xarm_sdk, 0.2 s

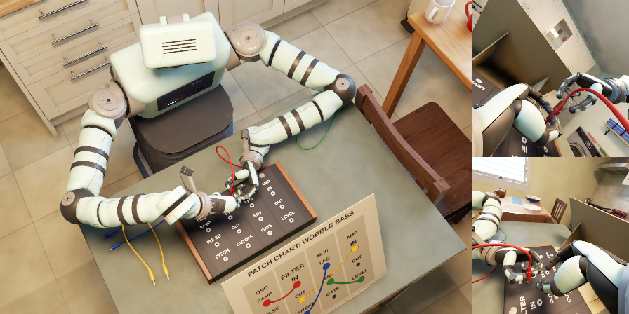R 533 -67 171, -37 33 -87, 68 74 0, 12, tips 12 22 105, 13 57 105, 5 36 63. L 513 -52 138, 16 -98 12, -99 -16 -4, 1, tips 16 -28 90, 16 -45 91, 5 -38 52. Base. Camera 988 -278 1414, -40 21 -89, 49 87 -2
right.set_servo_cartesian([532.6, -66.6, 171.3, -179.9, -29.8, 137.5])
right.set_gripper_position(126)
right.move_thumb(12.5, 21.8, 104.6)
right.move_index(12.7, 56.6, 105.4)
right.move_middle(5.3, 36.2, 62.5)
left.set_servo_cartesian([512.9, -52.5, 137.6, -18.4, -82.6, 117.5])
left.set_gripper_position(8)
left.move_thumb(15.9, -28.1, 90.5)
left.move_index(15.7, -45.4, 91.0)
left.move_middle(5.4, -37.6, 52.4)
base.move(0.0, 0.0, 0.0)

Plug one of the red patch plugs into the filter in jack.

right.set_servo_cartesian([532.4, -66.4, 171.5, -179.9, -29.8, 137.5])
right.set_gripper_position(128)
right.move_thumb(12.5, 21.6, 104.6)
right.move_index(12.9, 57.0, 105.3)
right.move_middle(5.2, 36.1, 62.6)
left.set_servo_cartesian([511.2, -54.5, 133.9, 4.4, -84.1, 93.5])
left.set_gripper_position(0)
left.move_thumb(16.8, -34.4, 88.0)
left.move_index(16.4, -39.7, 87.6)
left.move_middle(5.4, -37.6, 52.3)
base.move(0.0, -0.1, 0.0)
